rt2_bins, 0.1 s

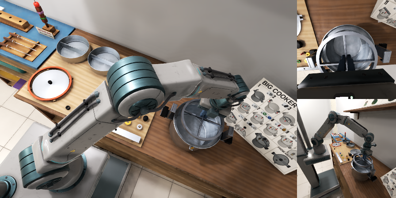R 460 -444 992, -1 1 -100, -1 -100 -1, 5. Base. Camera 100 -247 1626, 46 7 -88, 36 -93 11

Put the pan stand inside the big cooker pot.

0 128 128 122 128 128 128 255 128 128 128
